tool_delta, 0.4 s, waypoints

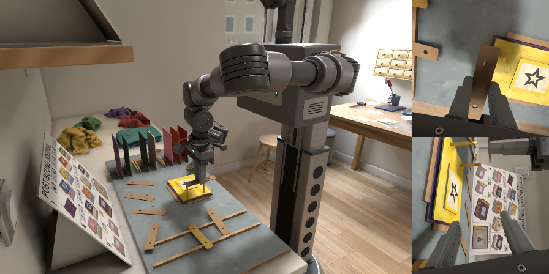R -65 467 947, -45 11 -89, 12 -98 -18, 54. L -25 450 773, 0 100 -1, -47 0 88, 23. Base. Camera 1371, 0 36 93, 100 1 0

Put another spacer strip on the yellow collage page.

R499568521490507489500 L507524513500500500477 B500500500
